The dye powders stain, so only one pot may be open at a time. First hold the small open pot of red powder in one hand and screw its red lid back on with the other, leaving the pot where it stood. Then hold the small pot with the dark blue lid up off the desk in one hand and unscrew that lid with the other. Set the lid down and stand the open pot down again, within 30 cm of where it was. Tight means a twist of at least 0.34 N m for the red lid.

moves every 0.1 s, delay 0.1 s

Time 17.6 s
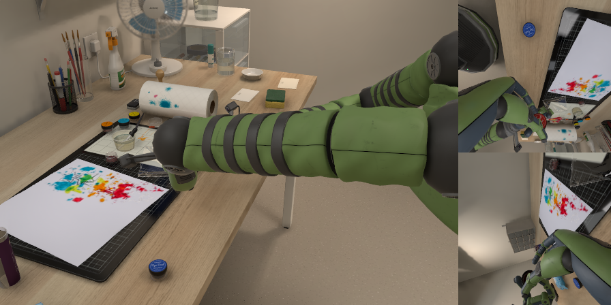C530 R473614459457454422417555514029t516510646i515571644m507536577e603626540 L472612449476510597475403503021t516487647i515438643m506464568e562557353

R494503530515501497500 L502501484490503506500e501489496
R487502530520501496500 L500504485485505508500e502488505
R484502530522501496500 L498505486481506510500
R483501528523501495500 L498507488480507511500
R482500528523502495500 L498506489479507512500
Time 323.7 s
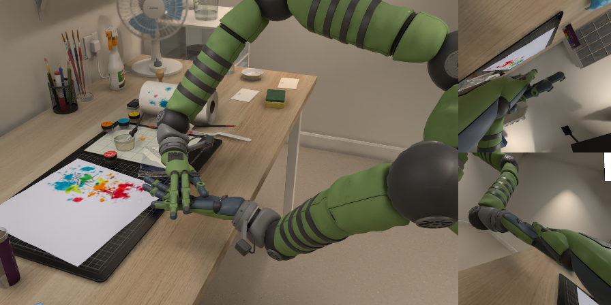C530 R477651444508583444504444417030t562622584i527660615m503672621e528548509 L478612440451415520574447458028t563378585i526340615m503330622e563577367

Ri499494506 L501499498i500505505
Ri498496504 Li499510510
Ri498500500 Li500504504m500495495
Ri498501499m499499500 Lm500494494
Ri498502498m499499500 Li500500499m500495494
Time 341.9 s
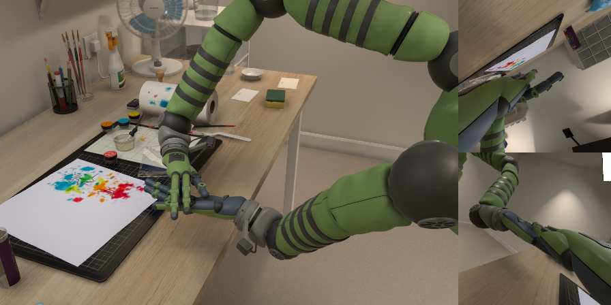C530 R477652444508582444503444418031t562622584i526662612m504673619e524545500 L478613440449417521572445458031t563378585i527338612m504326619e563576365

Rm500501500 Li500501501
hold
Ri500500501m501500500 Lm500501501
Rm501497503 Li500501502
Rm501495506 Lm499502502
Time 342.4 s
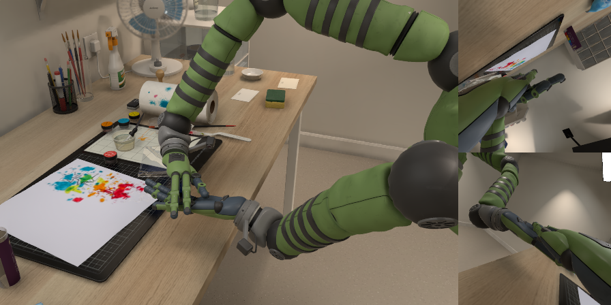C530 R477652443508582444503443418032t562622584i527662612m504676617e524545500 L478613440448417521572445458030t563378585i527338612m504327618e563576365

Ri500501500m500495505
Ri500499501m500502497 Lm500499499
Ri500498502m500503495 Li501502503
R502504501i499495506m500504493 L499494500i501503503
R502505501500500500500i500501498m500503494 L499492501499499500500i501502502
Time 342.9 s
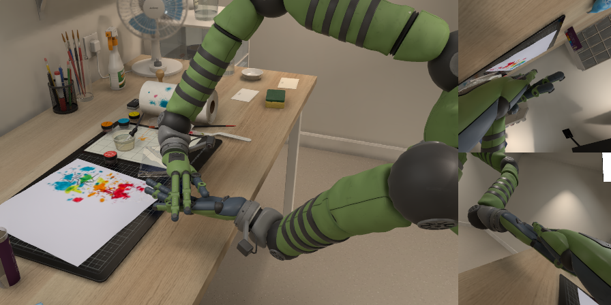C530 R477651443508582444504443418029t562622584i528662613m504670623e524545500 L478613440448417521572445458031t563378585i526337611m504328620e563576365

R502507501m500503494 L498490501i500504503
R503509500501500500500i499502496m500502495 L499489500m500501501
R503510500502500499500m500501499 L499488499500500501500i500502502m500501502
R504512500i499500498m500499502 L498486499i500503504
R504513500503500499500i500498500 L498485500i500503504
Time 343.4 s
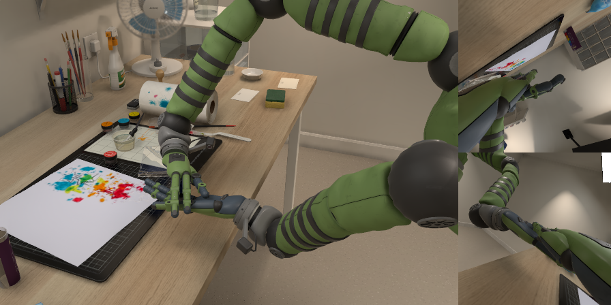C530 R477652443508582443504443418032t562622584i527663612m504675616e524545500 L478613440448417521572444459030t563378585i527339613m504326618e563576365

R505515501i500495504 L498483500501500501500i499503504
R505516500504500500500i500495503m500498502 L498482500i500501502
R506517499i500497501m500498503 L498482500502500502500i500501501
R506517499i501498502m499497505 L497481501i500501502m500504505
R506518499m499496506 L496479501
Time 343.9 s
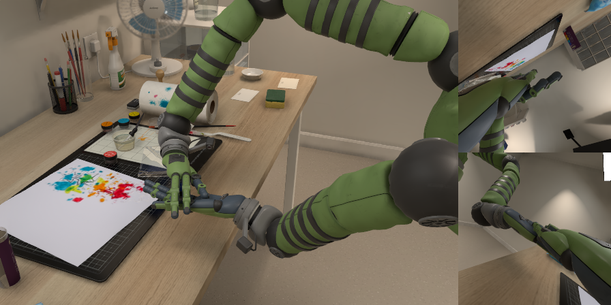C530 R477653444508583444504444417033t562622584i526663609m505677614e524545500 L478612440448418522572444459032t563378585i528337611m505324616e563575365

R507519499503500499500i501498504m500494509 L496478501i499503504m499505507
R507520499504500499500m500494508 L496477501504499504500i499504505m499506507
R507521499i501497505m500493509 L496476500i499505506
R507522499m500489513 L495474500i499506507m500506507
R507522499504499499500i501496506 Li499507508m500507508
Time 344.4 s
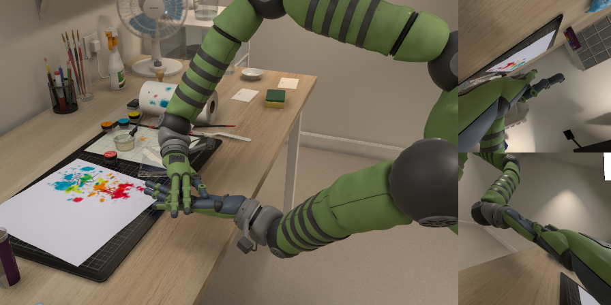C530 R477653444508583445503444417035t562622584i527664609m504679612e524545500 L478612440448418522572443459033t563378585i527335609m504324616e563575365

R507522499504498499500m500490512 L495473501i499507508m500507509
R506522499504495499500i500494508m500490511 Li499507508m499508510
R506523499504491500500i500493509m500490511
R505523500504487500500i500495507m500491511 Lm499508509
R505524500504485499500i500494507m500492510 Li500506507
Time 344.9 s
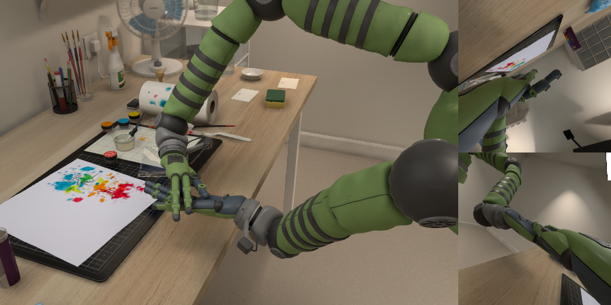C530 R477653444511583445507444417032t562622584i527665608m504673619e523546498 L478612440448418522572444459032t563378585i527338612m504323616e563575365

R505524500504488499500i501493509m501492509 Lm499509510
Ri501492510m502492509 Lm499508509
Ri501492509 Li498506507
Ri501491510m502492508 L495472500503501504500
Ri501491510m502492508 Lm497508508
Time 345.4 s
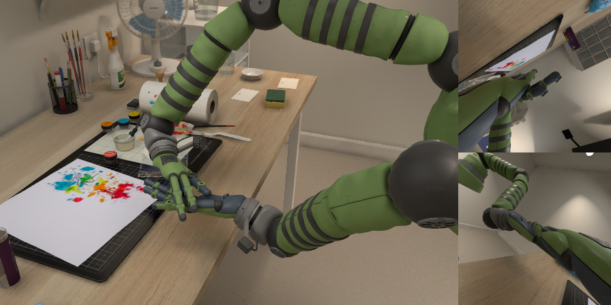C530 R477652444518583447518444419032t562622584i527665609m503674619e521550495 L478612440448417521572444459031t563378585i528337612m505326619e563576365

Ri501492509m503492508 Li498506508
Li497506508
Lm497507507
R507525499505498499500i501492509 L495473500i497507509m497506507
hold
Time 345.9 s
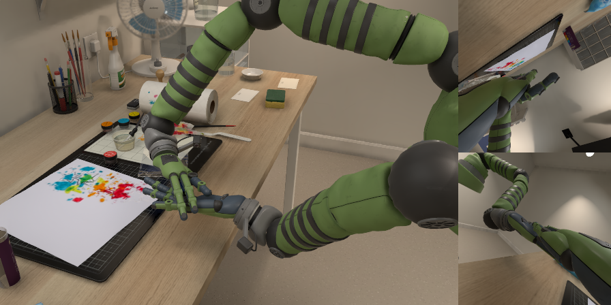C530 R477652444517583446518444419031t562622584i527663612m504672620e521550495 L478612440448417521573445459031t563378585i528334608m505329622e563576365

R507526499 Li496509510m498505505
R508527499505497498500i500492509m501493508 L495472500m498503503
R507527499505495498500 Li496510511m498502503
R506527499505491498500 L495471500i496510511m498500501
R505527499506488498500m500492509 Li496511511m498501502
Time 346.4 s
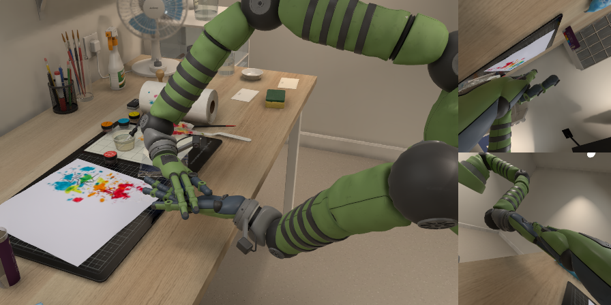C530 R477652444518582446520444420031t562622584i528662613m505674618e521551495 L478612440448417521573445459031t563378585i528335610m504329622e563576365

R505527498506486498500 Li496509509m498502503
R505527498506487497500m500492510 Li495511510m498502503
Ri500494507 Li495509508
Ri500494507 Lt499500500m499507507
Rm500492510 Li497506504
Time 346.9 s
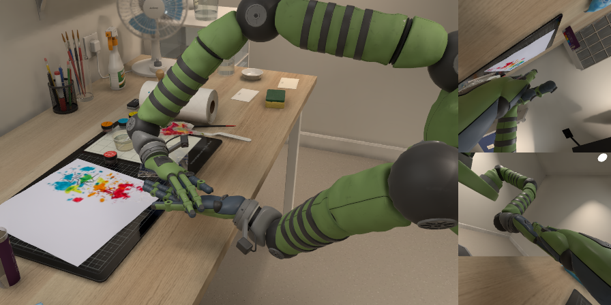C530 R476652444526583450532444424032t562622584i527662613m504675618e518556490 L478612440448417521573445459031t563378585i526341616m503322615e563576365

R509527500m501491510 Li498504503m499508508
Rm501490511 Li499504504
Rm502486515 Lt499500501i499501502m500505506
Rm502485514 Li500501502m500504505
Rm502492508 Li499507509
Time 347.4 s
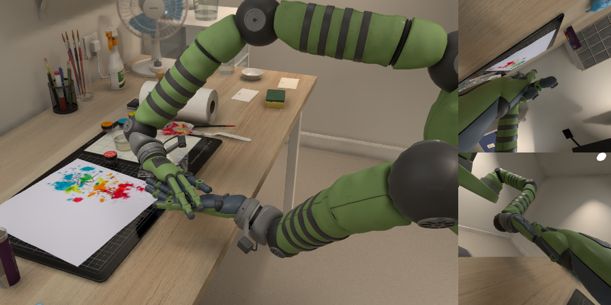C530 R476652444528582450532443424031t562622584i527662613m503673620e518557489 L478612440448417521572444459031t562378585i526338610m503326618e563576365

Rm502494505 Lt501500500i499509512m501506507
Ri499494507m502496503 Li499511514m502506507
Rm502495503 Li499511514
Ri499494506m503495503 Lt501500499i499514516
Ri499494506 Lt500500499m501503504
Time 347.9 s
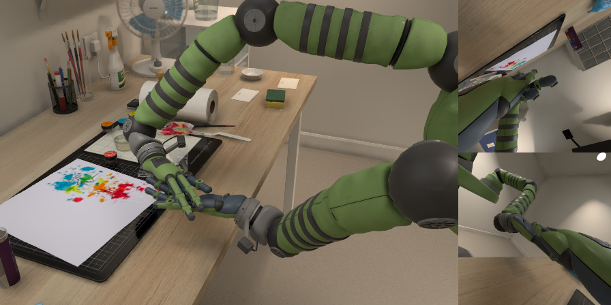C530 R477652444528582451532443424031t562622584i528663612m503673621e517557489 L478612440447417520571444458031t563378585i527335608m504328621e563576365

Ri498492509m502495503
Ri498492510m501497503 Li498507508
Ri498492510m500498502 Lt499500500i498506507
R508523498m500500501 L495475500t500500501i497505506
R507520498504500500500i498489513m500500502 L496478500503500503500
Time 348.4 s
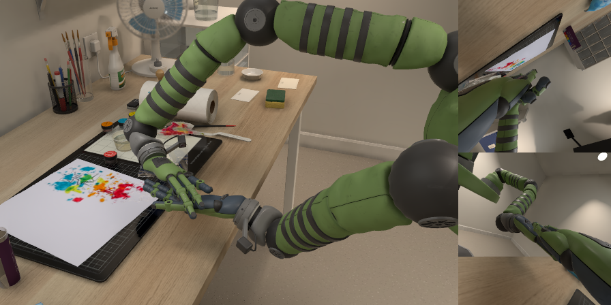C530 R477652444528582451532444424032t562622584i528666608m506672619e518557489 L478612440448417522572444459030t562378584i528340615m505325617e563575365

R506516498503501500500i498488514m500499502e499510502 L497482501503500502500i497505506m499507508
R505513498502501500500i498488513m499497504 L498485501502500500500i497504505
R504511499502500500500i498489512m499495506 L499489501m499506507
R503508498502500500500i498489511 L500492500502500499500i497505505e500494503
R502506498502500500500m499496506 L500495500502500499500t502500499i497504504e500497503
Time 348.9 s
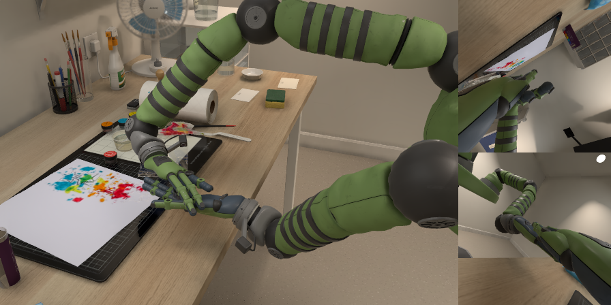C530 R477652444527582449532443425031t562622584i527661614m505674617e518556491 L478612440449417522573445459029t563378585i527340615m504328621e563576365

R502504498501500500500i498493508m499495506 L501498500501500498500i498503503
R502504498i498494506m499495507 L501500500t502501499i498501501m500503503
R502503498i498496505m499496504 L501501499t502501500i499502502
R502501499501501499500i499497503m499498502 Lt499500500m501502502
R502499499501502499500i499500501m500500499 L501501498500500498500i499501501m501500500
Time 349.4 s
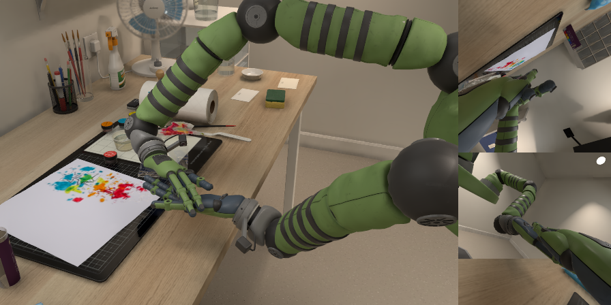C530 R477651444527582449532442425026t562622584i526656619m504670623e518556491 L478612440449417522573445459027t564378584i526341617m504330624e563576366

R503497500501506499500i500499500m500501500 Lm501499499
R503496500501511500500i500500499m500502499
R504497501501516500500m500502497 Li500499499m500498498
R504498501501519500500i499501498m501502497 Lt499500501i501499498m500497497
R505501500501520500500i499502496m501503496 Li501498498m500497497
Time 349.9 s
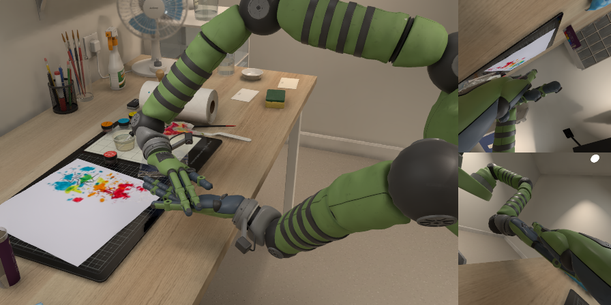C530 R477649443522582447524442422027t562622584i527657619m504671623e520551494 L477612440449417522572445459027t563378584i525341617m505329622e563576366

R504503500500519500500i499503495 L502501499t498499501i501498497m500498497
R504506500500515500500i500503494 Lt500499500m500498497
R503507500500509500500i500504493 Li501498498
R503507499501505500500i501502494m500503495 L501498500i501499499m500499499
R503507499i501503496m500503495 L500495499501500500500
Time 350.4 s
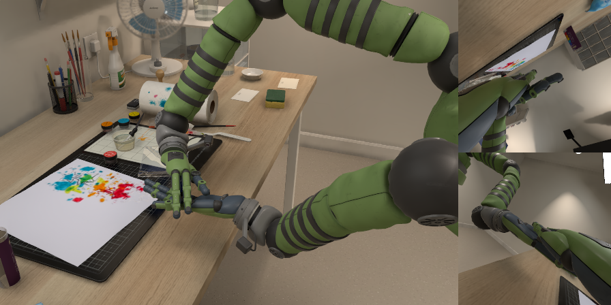C530 R477651443509582443505442418028t562622584i526659616m504671622e524545500 L478613440448418522572444459031t562378585i527338612m505325618e563575366

R503508500i501500501m500503495 L500491499501500501500m500501501
R503509500502500499500i500501501m500503495 L499489499
R504511500i500500501m500502496 L498486500501500503500m500501501
R505513500503500499500i500499501m500501497 L498484500i500502503m499501502
R506514500503500500500i500501500m500499498 L498482500502499503500i500502503
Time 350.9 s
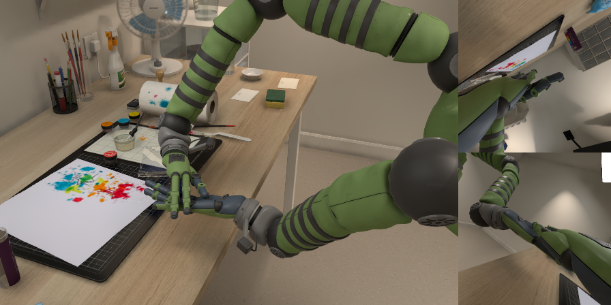C530 R477652444508582443503443418032t562622584i527662612m504675618e524546500 L478613440447418522571443459033t562378585i528335608m505325618e563575365

R506516499504500500500i500500501m500496502 L497480500502499503500
R506517499i500499502m500498499 L496479500i499504505
R505519499504499499500i500496505m500502495 L497478501503500504500i499504506
R505519499504499499500i500495507m500505493 L497477501i499505506m499505506
R505520498i500494508m500499502 L497475502i499505506
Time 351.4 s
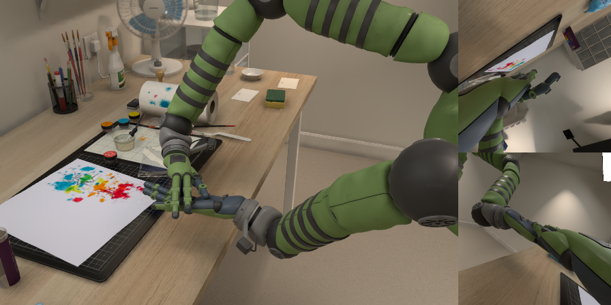C530 R478653444508582444503443418035t562622584i528668604m504676613e524546500 L477612439448417522572444460034t562378585i528336610m505322614e563575365

R505520498m499496507 L497475503i499503504m498506508
R505520498505498499500i498490514m499494509 L497474503i499503504m498508509
R505520499505495499500i498488515m499495508
R504520499505491499500i498487516m499494508 L496473502i498503504m498510511
R503521499505488498500i499488515m499494508e488524486
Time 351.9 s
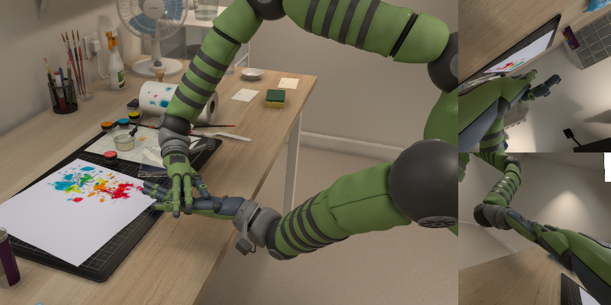C530 R478653444508582444505443418037t562622584i528669603m504678612e524546499 L477612439449417522573444460033t562378585i528336611m505324616e563575365

R503521498505485498500i499487514e488526484 Lm498506506
R503521498505487498500i499487514m500494508
Ri500486515m501494508 Lm498506506
Ri500487513m501493509 Li497506506m499503505
Ri500490511m501492510 Lt501500500i496506507m499503504
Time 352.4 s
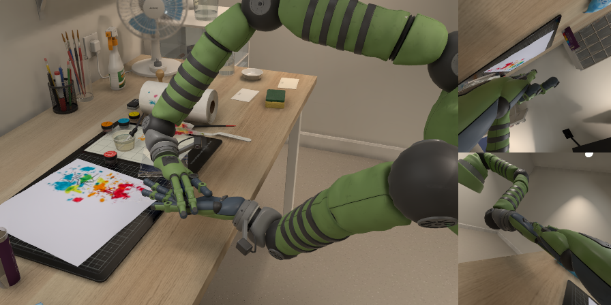C530 R477653444517582446518443420032t562622584i526662612m503677614e521551496 L477613439448417521573444460031t562378585i529334608m504329621e563576365

Ri500489512m500494508
Ri500489511m500494507 Li497506506
Ri500491510 Li498507507
Rm501494507 Lt501501500i498507507
Lm500505507
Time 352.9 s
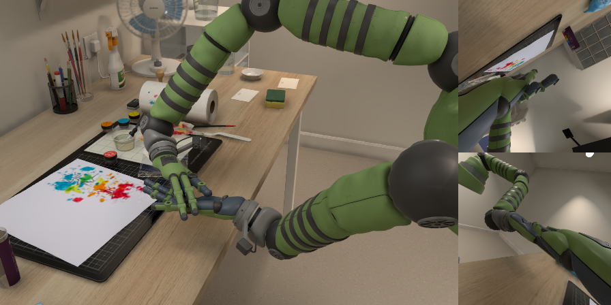C530 R477653444519582446519443420029t562622584i527659615m504673619e521551495 L478612439449417521573445459030t563378585i526339613m504327619e563576365

Ri500491510m501496505 Lt500500501
R507523500i500491510
hold
Li499503504m499510512
Ri500491510 Li499502503m499511512
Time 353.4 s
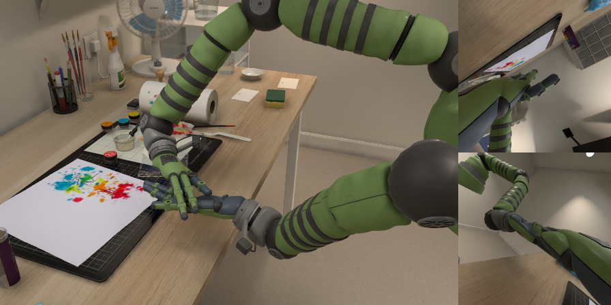C530 R477652444519582447519444420031t562622584i527662612m504674619e521551495 L478612440449417521573445459032t563378585i526341614m504322614e563576366

hold
Lm499510511
Ri500491510 Li499504505
Rm501496505
hold
Li499504505
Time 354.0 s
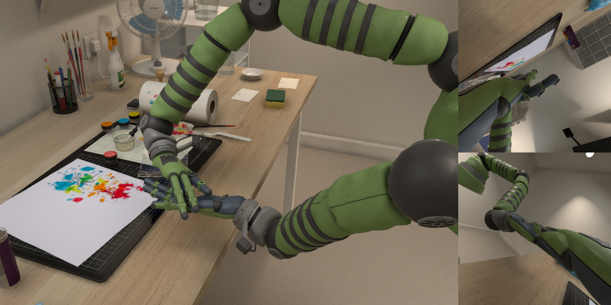C530 R477652444519582446519443420031t562622584i528663612m504674619e521551495 L478612440449417522573445459031t563378585i527338612m504326619e563576366

R507525499505499500500i499491510m500495506
R506525499505496500500m500495506 Lm499507507
R506526499505493499500 L495473500
R505526499505489499500 Li499506507
R505525499505488499500i499490510 Lt500500499i499506507m499506506
R505525499505490499500m501494506 Lm498505505
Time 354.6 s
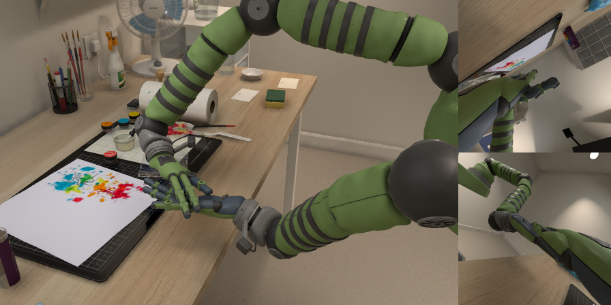C530 R477652444522582447524443421032t562622584i527663612m504676617e520553493 L478612440449417521573445459031t563378585i527337611m505328620e563576366

Li499506507m498504505
Ri500491509m501492508 Lt500499500
Lt499499500i499507508
Ri501491509m500492508 Lt499500500
Rm500492509 Lt501501500i498507508
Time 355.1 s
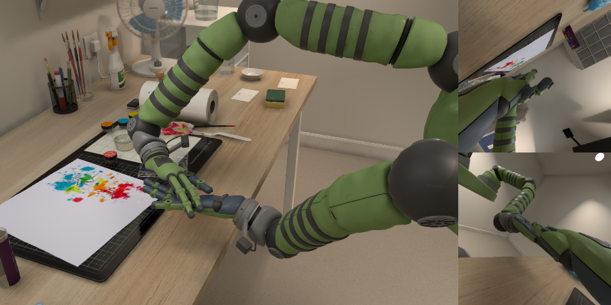C530 R477652444526582449530443423030t562622584i527660613m505673619e518556491 L478612440449417522573445459031t562377584i527337612m505326618e563575365

R507522498 L496476500
R506519498504500500500i500493509 L497479500503500502500t502501500
R506516498503500500500 L498482500t499500500
R505513498m500494507 L498486501502500501500t499500500
R504510499502500499500 L499489501502501500500
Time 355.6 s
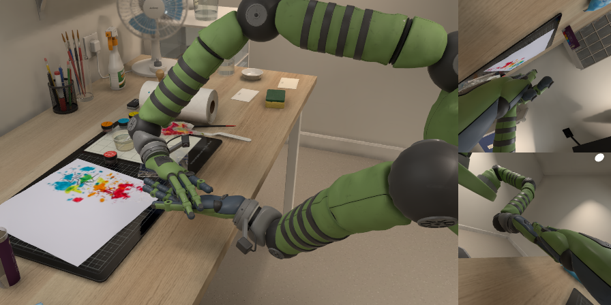C530 R477652444525582449530443423029t562622584i527662613m504670622e518555491 L478612440449417521573445459030t562378584i527338613m504327620e563576365

R503508499m500497504 L499492501501501499500t501500500
R503506499501500499500m500498503 L500494500501501498500t502500501m498503504
R502505498i500493507m500500501 L500497500500500498500i499504504m498502503
R502504498501499500500 L501499499t501500500i499503503m498501502
R501503499i499494506m499498502 L501501499500500498500i500502502m499503503
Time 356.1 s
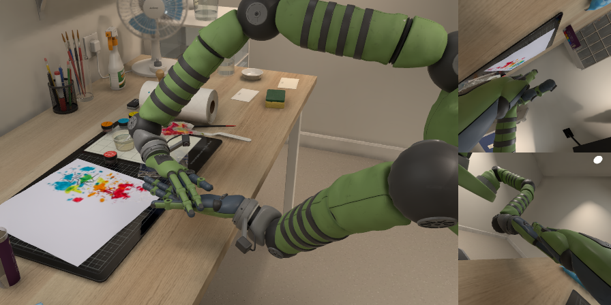C530 R477651444525581448529442424028t562622584i527658617m505671622e519555491 L477612440449417522573445459029t564378585i526341616m503328622e563576366

R502502499i499496504m499499502 L502501499i500500501m499500500
R502501499501500499500 Lt501501500i500499500m500501500
R502498499501502499500i499498502 Lm500502502
R502496499501504499500i499499501m500498502 Lt500500501i500501500m501502502
R503492499501509499500i499500500 Li499505505m501499499
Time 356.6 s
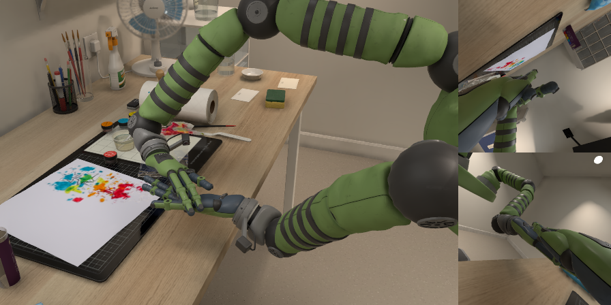C530 R477650444525582448530442424027t562622584i527656620m504672622e519554491 L477612440449417521573445459030t564379585i527338614m503329622e563576366

R504488500501514499500i499501499m500498501 Lt500499500i499503503
R505484500501518499500i500502498m500501498 Lt499499500i500499498m501498497
R505482500500519500500i501506493m500504495e516469520 Li500496496m500498497
R505484500500517500500e515474518 Li501496495
R504487500500514500500e513480515
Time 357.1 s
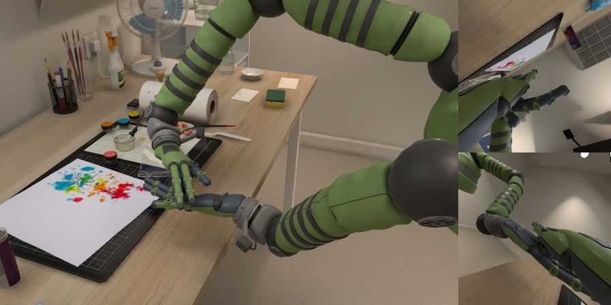C530 R477645443514582444512443419029t562622584i527659615m504672621e523544496 L478612440448417521572444459030t563378585i527339614m504327620e563575365

R503492500500510500500i500502498
R502495499
hold
hold
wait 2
R501492500499502498500
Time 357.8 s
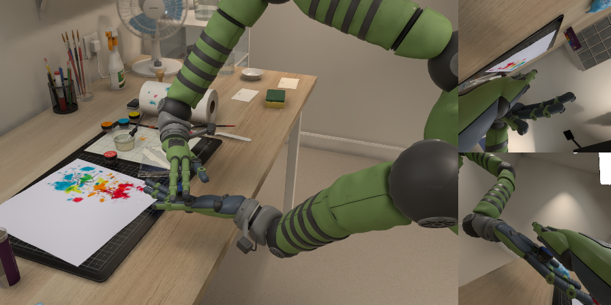C530 R478643443507582443503443418031t562622584i527663612m504673619e527538501 L478613440447418522572443459031t563378585i527338612m504327619e563575365

R501484500499505496500
R501470500498509492500
R501459500497513489500
R501453500496515487500
R501453501496515488500
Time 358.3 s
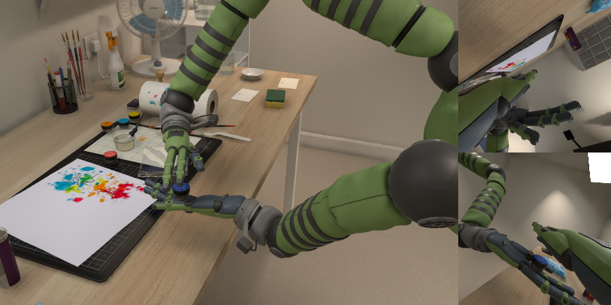C530 R478635443509580441491441419031t562622584i527663612m504673619e529532501 L478613440447418522572443459031t563378585i527338612m504327619e563575365

R501461500497513490500
R501470500498509492500
R501483499499506495500
hold
R501497500
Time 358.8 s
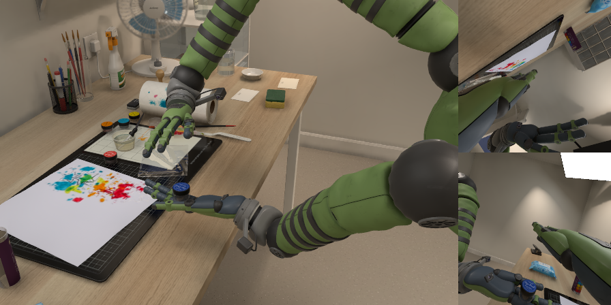C530 R478620443509576436469441425031t562622584i527663612m504673619e536520502 L478613440447418522572443459031t563378585i527338612m504327619e563576365

hold
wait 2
Ri500499501
Rt514491505i498493507m500490509
Rt530459525i494478519m499442530
Rt520419547i490461527m500383510
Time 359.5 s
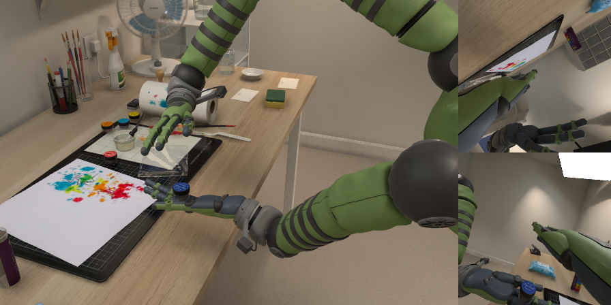C530 R477619443509576436468441426031t565621585i527661614m504672621e536520502 L478613440447418522572443459031t563378585i527338612m504327619e563576365

Rt476388554i490457523m502377460
Rt427387534i494469513m504421434
Rt432425512
Rt464465497
Rt486488496m500499495
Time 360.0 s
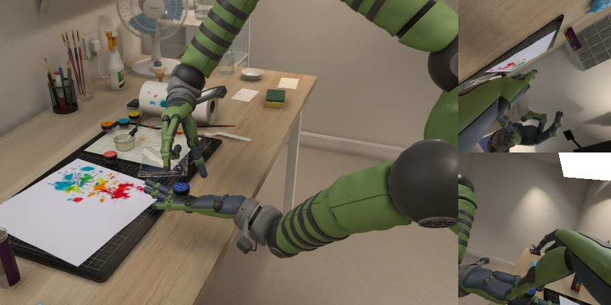C530 R478619443509576436468441426074t529484645i515611643m507534586e536520502 L478613440447418522572443459031t563378585i527338612m504327619e563576365

Rt494502500i500496500
R501499500499501499500t495510501i500490500
R501499501499504497500t498511503i500487500
R501500503498508493500t500511501i500487500
R502500505498512490500t500511500i500487500
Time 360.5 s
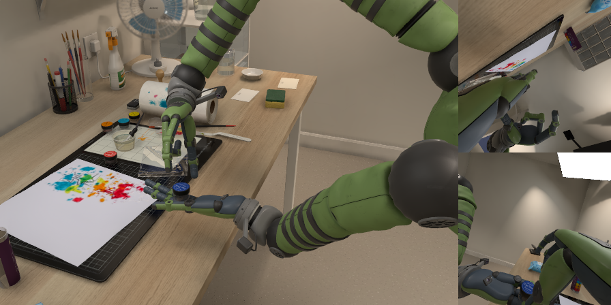C530 R477619443509576435468441426072t515481643i515604643m507533581e536520502 L478613440447418522572443459031t563378585i527338612m504327619e563576365

R502500506497515487500t500512500i500487500
R502500507496517486500t500506500i500487500
R502501507496518485500t500504501i500487501e508498510
R502501508496518486500i500488500e508497510
R502500507496517486500t500506498i500495500
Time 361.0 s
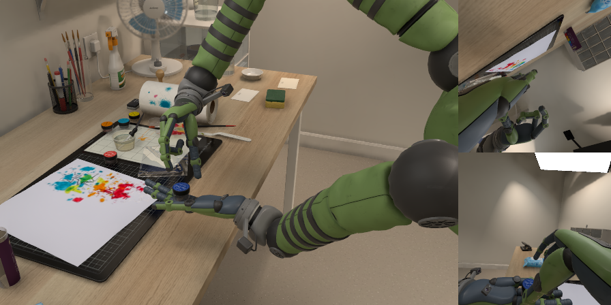C530 R478620446508571430442446438050t515492646i515581644m507533581e539518504 L478613440447418522572443459031t563378585i527338612m504327619e563576365

R503500507496517486500t500505500i500496500
R503500506496516486500t500509501
R503501507496517486500t500501501i500498500
R502501507497517486500t499503501i500496499m500500497
R502501507497517486500t499504500i500501500m500499500
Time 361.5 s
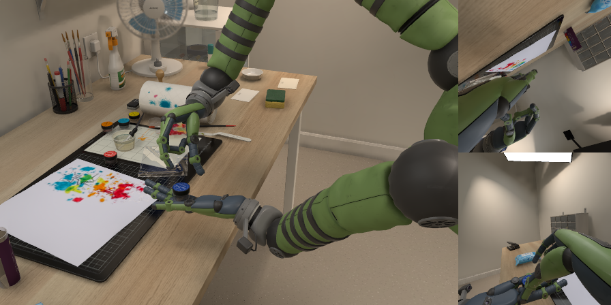C530 R478620448505565424420458458037t516502645i515573644m507534581e542516507 L478613440447418522572443459031t563378585i527338612m504327619e563576365

R502501505497516486500t499503500i500501500m500500501
R503503503496517486500t500504500m500500501
R502504500496517486500t500501500
R502506497496518485500t499504501i500496500m500499499
R502506496496517486500t499502500i500500501m500499501
